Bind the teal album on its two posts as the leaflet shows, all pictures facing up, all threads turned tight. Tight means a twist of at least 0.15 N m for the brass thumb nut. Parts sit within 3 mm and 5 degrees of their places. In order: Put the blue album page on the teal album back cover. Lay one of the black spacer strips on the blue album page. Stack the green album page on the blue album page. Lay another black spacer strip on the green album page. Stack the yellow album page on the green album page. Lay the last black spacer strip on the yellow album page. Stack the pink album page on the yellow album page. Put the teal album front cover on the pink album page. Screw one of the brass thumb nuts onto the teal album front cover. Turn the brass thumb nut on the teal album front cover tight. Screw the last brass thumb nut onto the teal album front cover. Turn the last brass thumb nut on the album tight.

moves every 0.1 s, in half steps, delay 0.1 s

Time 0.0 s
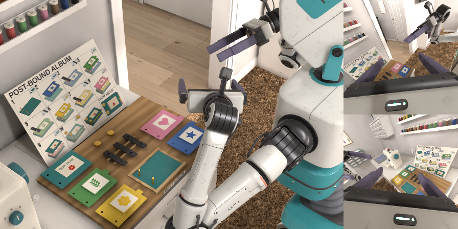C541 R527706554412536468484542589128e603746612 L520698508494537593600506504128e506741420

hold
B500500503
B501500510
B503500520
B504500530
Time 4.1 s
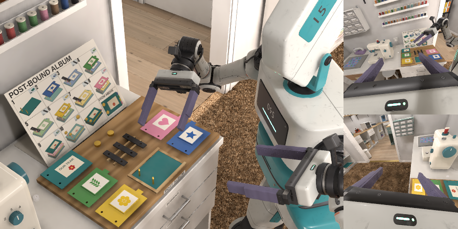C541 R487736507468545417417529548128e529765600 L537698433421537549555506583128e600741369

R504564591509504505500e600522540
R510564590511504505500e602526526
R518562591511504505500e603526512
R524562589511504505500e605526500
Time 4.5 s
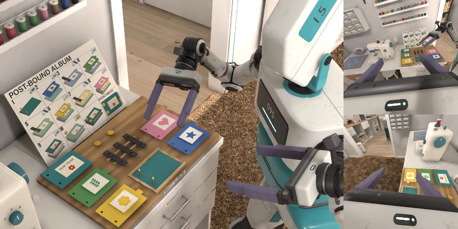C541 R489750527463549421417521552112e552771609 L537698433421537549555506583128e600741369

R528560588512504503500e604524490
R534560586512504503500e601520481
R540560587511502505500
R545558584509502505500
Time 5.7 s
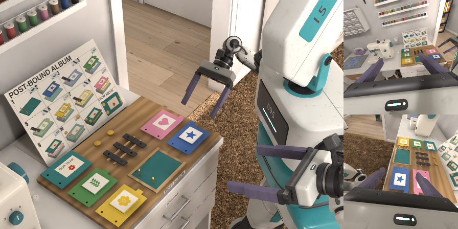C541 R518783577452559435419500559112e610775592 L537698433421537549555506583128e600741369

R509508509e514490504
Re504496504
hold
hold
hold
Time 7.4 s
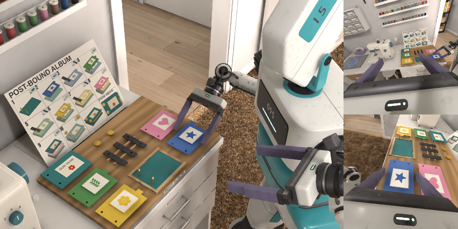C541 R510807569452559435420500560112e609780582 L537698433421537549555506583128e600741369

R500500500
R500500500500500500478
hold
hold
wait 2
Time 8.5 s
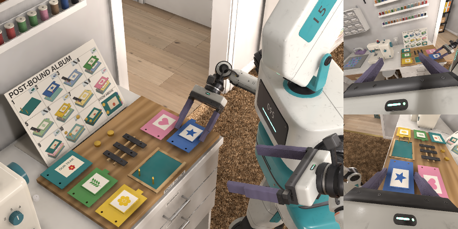C541 R510803568452560436420500560099e609780583 L537698433421537549555506583128e600741369

R451476432
R443494421
R439502417e446528478
R443502421e445528472
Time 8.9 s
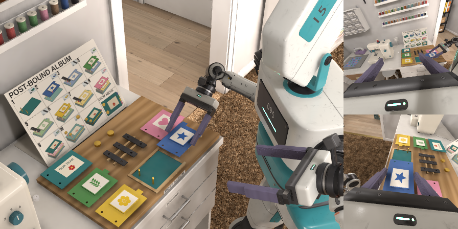C541 R500797555452560435420500559099e600784583 L537698433421537549555506584128e600741369

R453502434
R465502452
R479502471
R490502485
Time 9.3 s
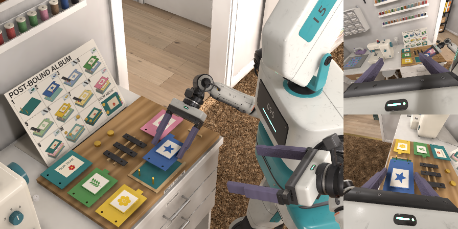C541 R489798540452560435420500560099e589789578 L537698433421537549555506584128e600741369

hold
hold
R500500500
hold
hold
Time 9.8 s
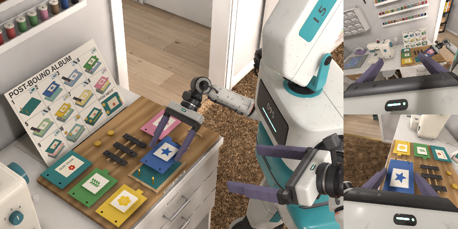C541 R488798538452559435420500560099e588789577 L537698433421537549555506583128e600741369

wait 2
R489500487
R481502476
R477504471
R479504471
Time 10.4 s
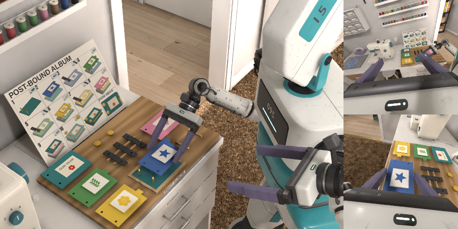C541 R485798536452559435420500560099e586790577 L537698433421537549555506583128e600741369

R484502480
R491500491
hold
R500502500
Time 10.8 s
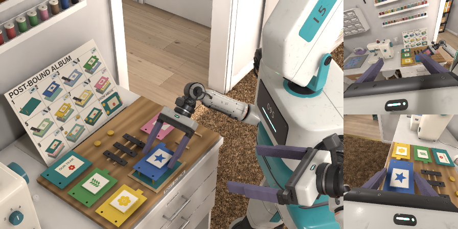C541 R482799531452560435420500560099e582791575 L537698433421537549555506583128e600741369

R500510500
R500518500
R500530500e514500487
R502536500
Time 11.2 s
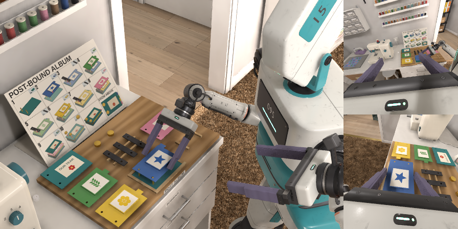C541 R482801531452559435420500560099e583791575 L537698433421537549555506583128e600741369

R500528500
R500516500
hold
R500502500
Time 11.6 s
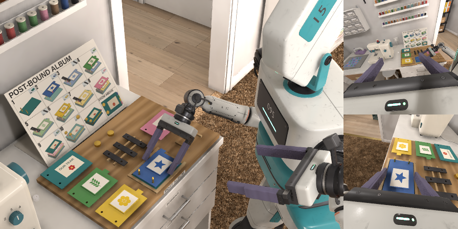C541 R482807531452559435420500560099e585790573 L537698433421537549555506583128e600741369

hold
hold
R500500500500500500513
hold
hold
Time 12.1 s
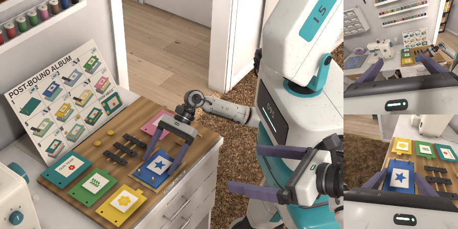C541 R482807531452559435420500560099e586790573 L537698433421537549555506583128e600741369

hold
hold
hold
R500480500
R496458502
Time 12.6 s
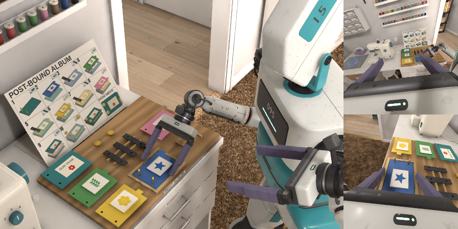C541 R482807531452560435420500560112e586790573 L537698433421537549555506583128e600741369

R477446511
R453448523
R426472534498500502500e418500517
R409496540e416496513
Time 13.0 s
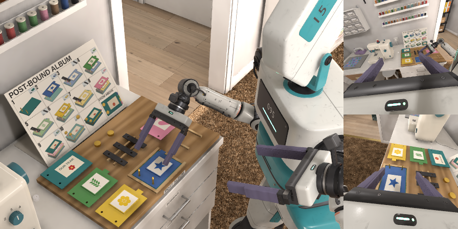C541 R475796535452559435420500560112e576791577 L537698433421537549555506583128e600741369

R405506541498502502500e418490515
R407508542e424484515
R423508535e436484513
R443506526500500502500e455486509
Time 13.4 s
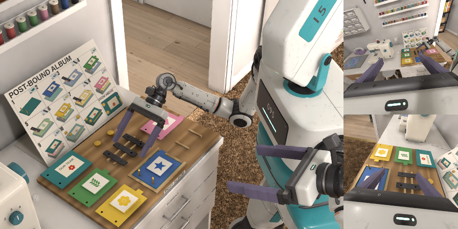C541 R454797544451558435420500560112e558788580 L537698433421537549555506583128e600741369

R464504516
R481502508
R494502503
hold
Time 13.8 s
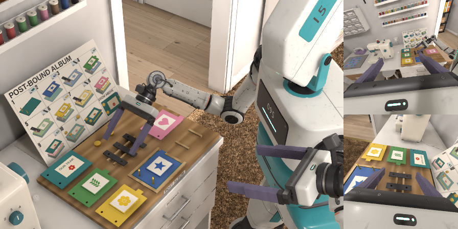C541 R448798547451557434420500560112e550786582 L537698433421537549555506583128e600741369

R500500500500502500500
hold
hold
R491514489
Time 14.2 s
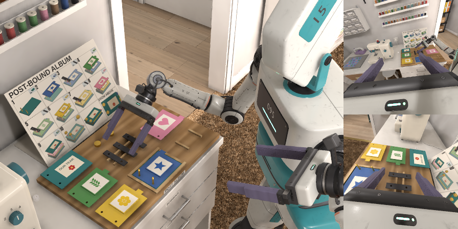C541 R448798547451557435420500560112e550786582 L537698433421537549555506583128e600741369

R484528480
R482534478
R486534482
R493526491
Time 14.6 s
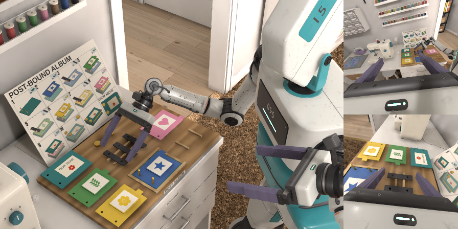C541 R444804543451557434420500560112e549786580 L537698433421537549555506583128e600741369

R498516498
hold
hold
R500500500500500500478
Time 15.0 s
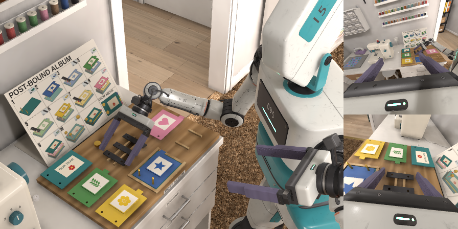C541 R444807542451557435420500560112e550787579 L537698433421537549555506583128e600741369

hold
hold
hold
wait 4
R500482500e496500496
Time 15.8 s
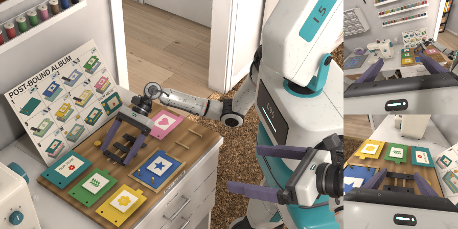C541 R444807542451557435420500560099e550787579 L537698433421537549555506583128e600741369

R504462496
R524454481
R547460461
R565478445e551520478
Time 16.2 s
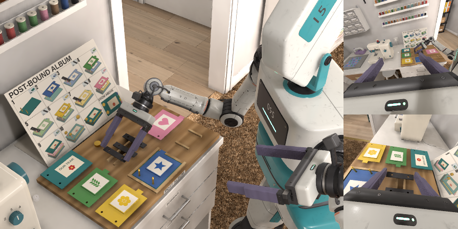C541 R446800541451557435420500560099e550787578 L537698433421537549555506583128e600741369

R576494436e564522469
R580504435498498500500e570518470
R576504438e566512471
R560502451e553508476
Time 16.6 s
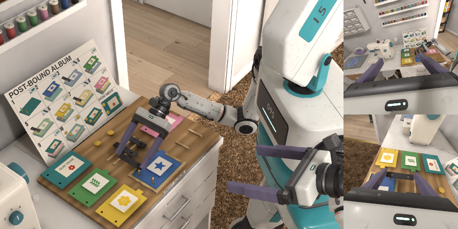C541 R462798528450557435420500560099e563791573 L537698433421537549555506583128e600741369

R545502463500498500500e538504484
R527502477e521502490
R513502489
R505502494
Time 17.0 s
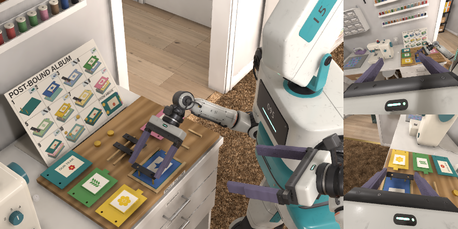C541 R472798519451557434420500560099e573792568 L537698433421537549555506583128e600741369

hold
hold
hold
R500506500
R500514502
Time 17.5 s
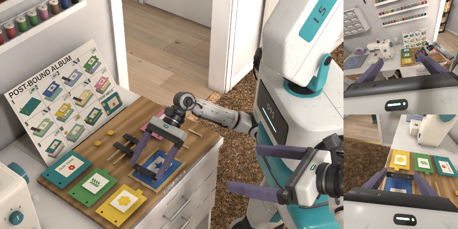C541 R472798518451557434420500560099e573792568 L537698433421537549555506583128e600741369

R502522500
R500526500
R500528500
R500528500
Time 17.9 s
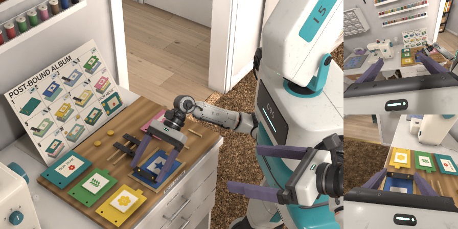C541 R473802519451557434420500560099e575792568 L537698433421537549555506583128e600741369

R500520500
R500510500
R500504500
hold
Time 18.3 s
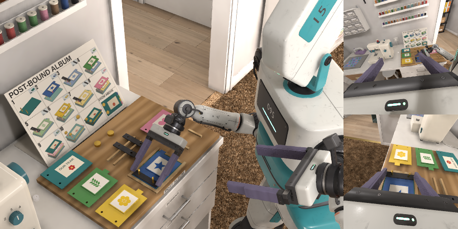C541 R472807519451557434420500560099e577792568 L537698433421537549555506583128e600741369

hold
hold
R500500500500500500514
hold
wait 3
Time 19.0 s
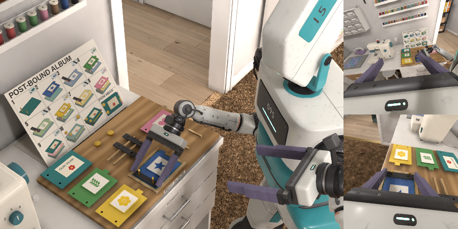C541 R472807519451557434420500560107e577792568 L537698433421537549555506583128e600741369

hold
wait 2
R500478500
R496456502e478500497
R472448499e450500494
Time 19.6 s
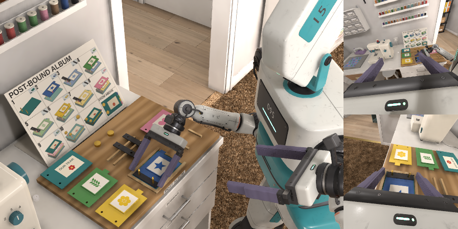C541 R473805519451557434420500560113e576792569 L537698433421537549555506583128e600741369

R442452493e422496495
R414474492e408492493
R398498492e407486489
R390508491498500502500e411480488
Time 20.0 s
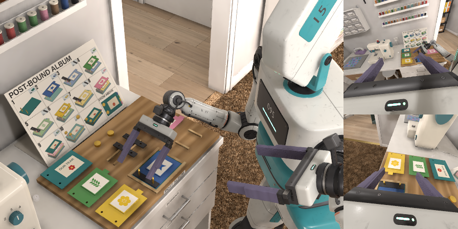C541 R461796518451557434420500560113e561791567 L537698433421537549555506584128e600741369

R394510492e417476486
R412508494500502502500
R432506496
R458504499
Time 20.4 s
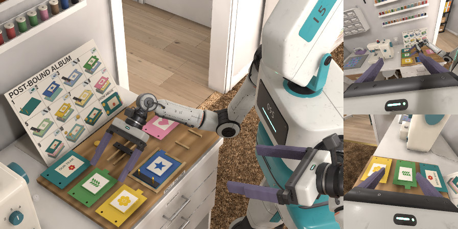C541 R439798516451556433419501559113e542786565 L537698433421537549555506584128e600741369

R480504500
R492502499
hold
hold
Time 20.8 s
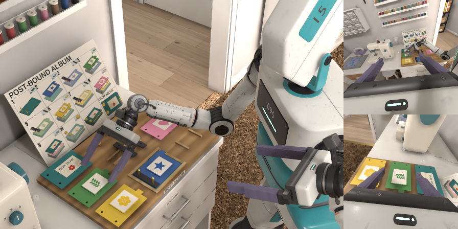C541 R433798516451556434420500560113e538784565 L537698433421537549555506583128e600741369

hold
hold
R491514487
R485528476
R483534476
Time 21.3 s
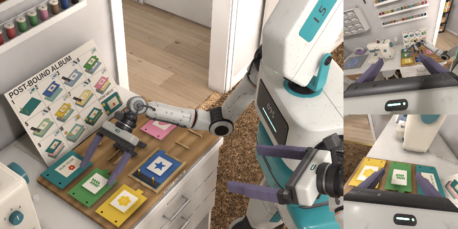C541 R432801514450556434420500560113e537784564 L537698433421537549555506583128e600741369

R486534482
R493526489e500500486
R498516496
hold
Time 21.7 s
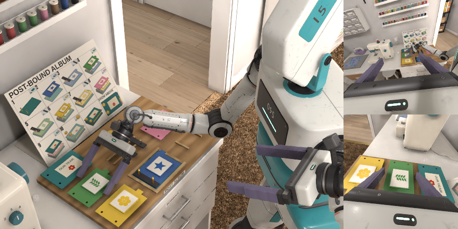C541 R429807511450556434420500560113e536784561 L537698433421537549555506583128e600741369

hold
R500500502500500500477
hold
hold
R500500500
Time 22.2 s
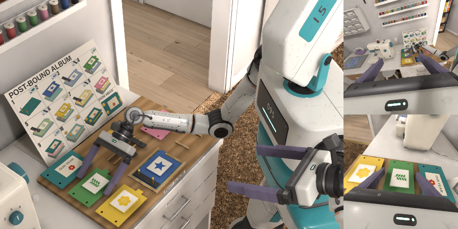C541 R429807511450556434420500560109e536784561 L537698433421537549555506583128e600741369

hold
hold
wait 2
R500482500
R504464500
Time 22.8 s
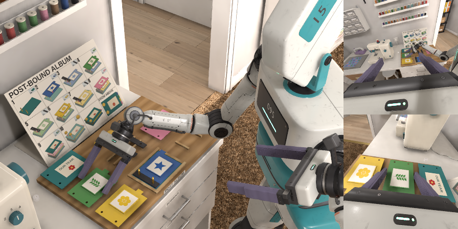C541 R429807511450556434420500560099e536784561 L537698433421537549555506583128e600741369

R525454509
R550456520
R573474531e556526519
R588494536e574528521
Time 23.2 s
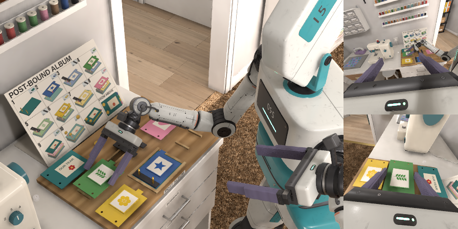C541 R437798514450556434420499560099e539785563 L537698433421537549555506583128e600741369

R594502537e584526526
R594502537e585520528
R594504537e588514526
R594504537e590508524
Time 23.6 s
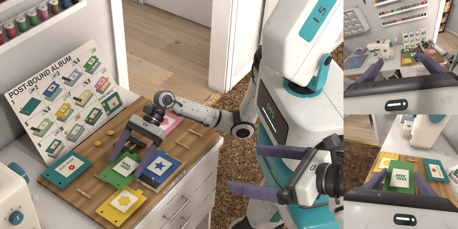C541 R457798522450556434420500560099e557791568 L537698433421537549555506583128e600741369

R592504537e590504522
R587504534e586498520
R567504528e569494514
R548502520
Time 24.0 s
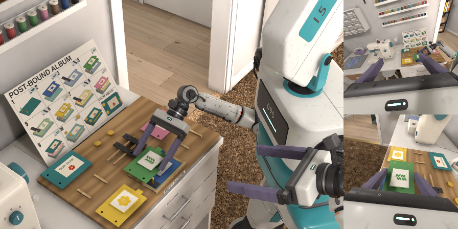C541 R477798529450556434420500560099e577792573 L537698433421537549555506583128e600741369

R529502511
R515502506
hold
hold
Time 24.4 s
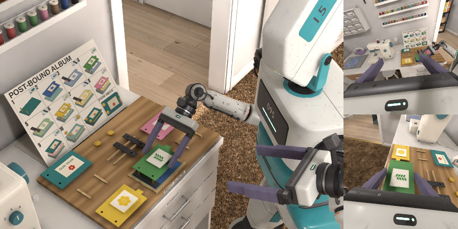C541 R482799531450556434420500560099e585790574 L537698433421537549555506583128e600741369

hold
R500506500
R500514500
R500520500
R500524500
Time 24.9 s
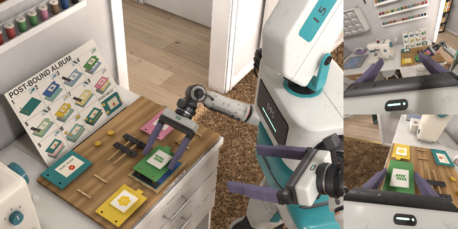C541 R482801531450556434420500560099e585790574 L537698433421537549555506583128e600741369

R500526500
R500524500
R500518500
R500510500
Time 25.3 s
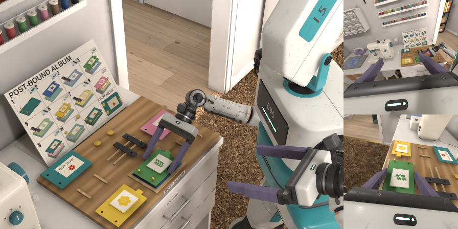C541 R482806531450556434420500560099e587790574 L537698433421537549555506583128e600741369

R500504500
hold
hold
R500502500500500500513
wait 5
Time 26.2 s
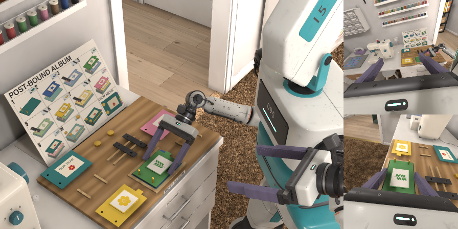C541 R482807531450556433420500560099e588790573 L537698433421537549555506583128e600741369

hold
hold
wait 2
R500478500
R496458504e482504502
